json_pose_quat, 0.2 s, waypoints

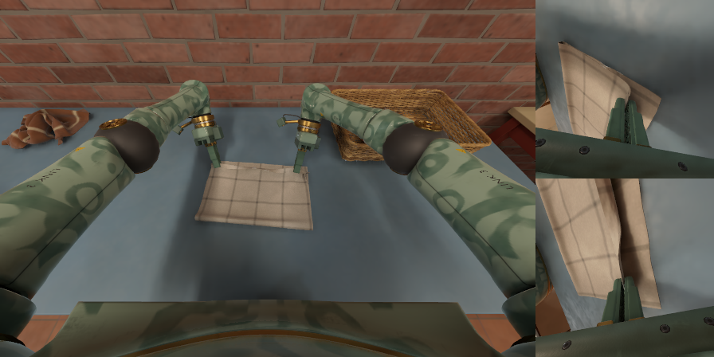R 519 -95 27, -57 20 -80, 80 -5 -59, 3. L 541 170 27, -59 -22 -78, 80 -7 -59, 4. Base. Head 0 56. Camera 164 0 496, 56 0 -83, 0 -100 0
{"right": {"position": [0.519, -0.095, 0.027], "rotation": [0.279, -0.709, -0.628, 0.156], "gripper": 0.003}, "left": {"position": [0.541, 0.170, 0.027], "rotation": [0.140, -0.667, -0.667, 0.302], "gripper": 0.004}, "base": [0.000, 0.000, 0.000], "head": [0.001, 0.978]}

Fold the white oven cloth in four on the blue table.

{"right": {"position": [0.519, -0.095, 0.031], "rotation": [0.278, -0.709, -0.630, 0.154], "gripper": 0.032}, "left": {"position": [0.541, 0.170, 0.031], "rotation": [0.138, -0.667, -0.667, 0.301], "gripper": 0.032}}
